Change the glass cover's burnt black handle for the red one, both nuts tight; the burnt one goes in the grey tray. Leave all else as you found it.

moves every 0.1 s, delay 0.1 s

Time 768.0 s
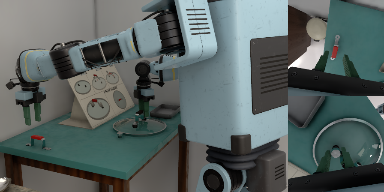C514 R499622644500600500553500415025e574559626 L393608577500600500545500589041e442539520

R500500500500446500500
R500500500500444499500
R500500500500445499492
R500500501500448500500
R500500501500461500500
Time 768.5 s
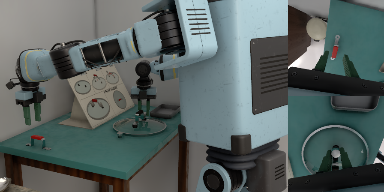C514 R499622644500600500600500498023e574556629 L393608577500600500545500589041e442539520

R500500501500481500510
R499500500500513500508
R499500500500541500500e499501498
R500500500500554500500
R501500500500556500500
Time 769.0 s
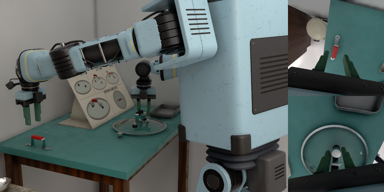C514 R499622644500600500599500484031e574556629 L393608577500600500545500589041e442539520

R501500499500556500500
R500500500501552500500
R499500500500538500500
R500500500500518500487
R500500500500487500500
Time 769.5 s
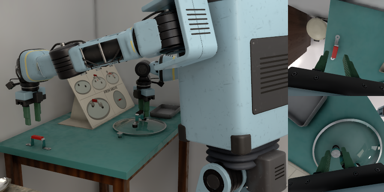C514 R499622644500600500552500415031e574559626 L393608577500600500545500589041e442539520

R500500500500459500500
R500500500500446500500
R500500500500444500500
R500500500500445499492
R500500500500447499500
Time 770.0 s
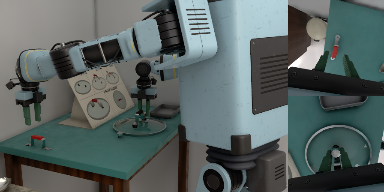C514 R499622644500600500598500478023e574557628 L393608577500600500545500589041e442539520

R500500500500462499500e499493505
R500500500500478500500
R499500500500490500500
hold
hold
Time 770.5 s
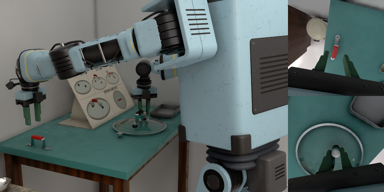C514 R499622644500600500596500528023e575554630 L393608577500600500545500589041e442539520

hold
R500500500500523500510
R500500500500547500508
R500500500500555500500
R500501501500555500500
R500501500500556500500
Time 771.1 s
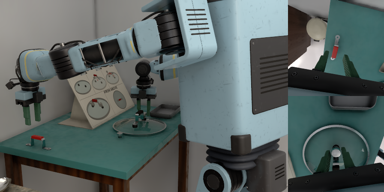C514 R499621644500600500596500474031e574556629 L393608577500600500545500589041e442539520

R500500500501553501500
R500500500501538500500
R500500500500518500487
R500500500500486500500e500495503
R501500500500459500500
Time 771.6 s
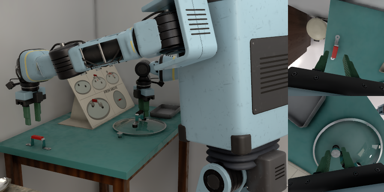C514 R499622644500600500551500414028e574559626 L393608577500600500545500589041e442539520

R501500500500447499500
R501500501500444499500
R500500501500444499492
R500500501500447499500
R500500501500462499500
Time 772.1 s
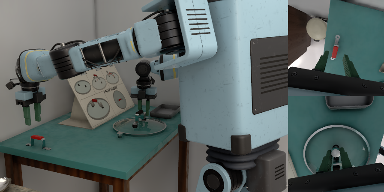C514 R499622644500600500599500488023e574556629 L393608577500600500545500589041e442539520

R500500501500482500510
R500500501500513500508
R500500500500541500500
R499500499500554500500
R500501499500555500500e499504497
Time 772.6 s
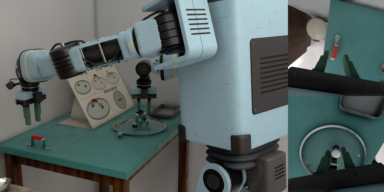C514 R499621644500600500600500494031e574556629 L393608577500600500545500589041e442539520

R500500500500555500500
R500500501501553500500
R500500500500539500500
R500500499500518500487
R500500500500486500500
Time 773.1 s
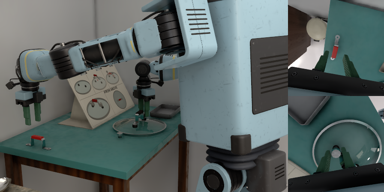C514 R499622644500600500554500416031e574559627 L393608577500600500545500589041e442539520

R500500500500459500500
R500500500500447500500
R500500500500444499492
R500500499500444499500
R500500499500448499500
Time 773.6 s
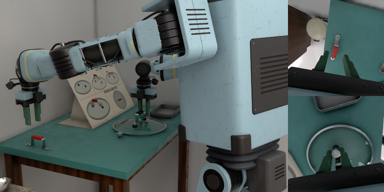C514 R499622644500600500595500468023e574557629 L393608577500600500545500589041e442539520

R500500499500462499504
R500500500500482499510
R500500500500513500508
R500499500500541500500e500501499
R500500500500553500500
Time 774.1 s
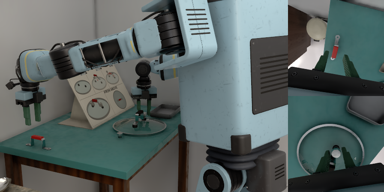C514 R499622644500600500599500513031e574555629 L393608577500600500545500589041e442539520

R500500501500555500500
R501501500500556501500
R500501500500553501500
R500500500500538500500
R500500500500518500487
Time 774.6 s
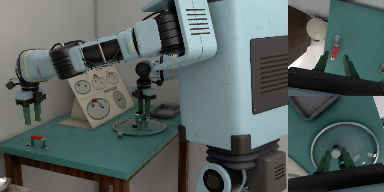C514 R499622644500600500564500423031e574558627 L393608577500600500545500589041e442539520

R500500500500487500500
R500500500500459499500
R500500500500446499500
R500500500500444500492
R500500500500445500500
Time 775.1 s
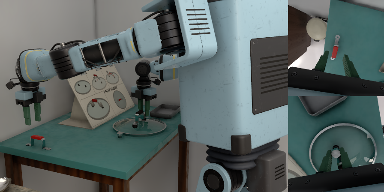C514 R499622644500600500586500449023e574557628 L393608577500600500545500589041e442539520

R500500500500448499500
R500500500500462499500
R500500500500482499510
R500500500500513500508e499498500
R500500500500540500500
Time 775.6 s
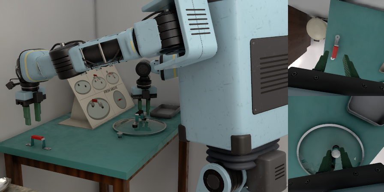C514 R499622644500600500597500523030e574555630 L393608577500600500545500589041e442539520

R500499500500553500500
R500501499500556500500
R500500500500556500500
R500500500500552501500
R500500500500538500500
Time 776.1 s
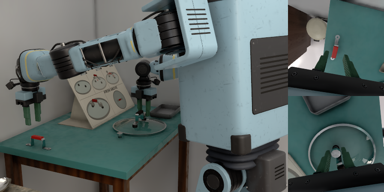C514 R499621644500600500577500437031e574558627 L393608577500600500545500589041e442539520

R500500500500522500500
R500500500501510500500
hold
hold
hold
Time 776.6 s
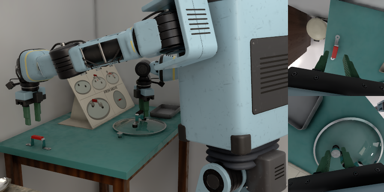C514 R499622644500600500547500412031e574559626 L393608577500600500545500589041e442539520

hold
R500500500500477500487
R500500500499453500500
R500500500499445499500e500490507
R500500500500445499500
R500500500500444499492
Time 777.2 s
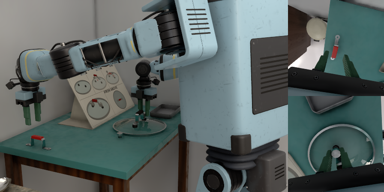C514 R499622644500600500591500458023e574557628 L393608577500600500545500589041e442539520

R500500500500447499500
R500500500500462500500
R500500500500482500510
R500500500500513500508
R500500500500541500500
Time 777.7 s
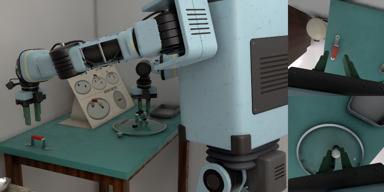C514 R499622644500600500598500520030e575555630 L393608577500600500545500589041e442539520

R500500500500554500500
R500500500500555500500
R500500500500555500500e500504497
R499500500500553501500
R500500500500538501500
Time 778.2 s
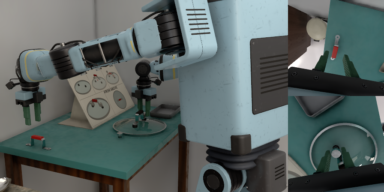C514 R499621644500600500571500429031e574557628 L393608577500600500545500589041e442539520

R500500500500518500487
R500500500500487499500
R500500500500459499500
R500500500500446500500
R500500500500444500500
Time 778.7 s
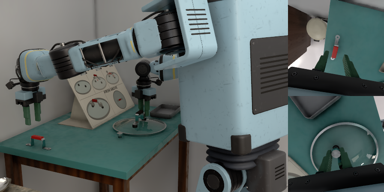C514 R499622644500600500580500440023e574558628 L393608577500600500545500589041e442539520

R500500500500445499492
R500500500500448499500
R500500500500462500500
R500500500500481500510
R500500500500513500508
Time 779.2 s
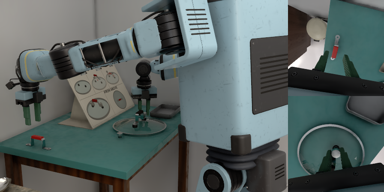C514 R499622644500600500598500522023e575555630 L393608577500600500545500589041e442539520

R500500500500541500500e498501498
R500500500500554500500
R500499500500555500500
R500501499500555500500
R500500500500553501500
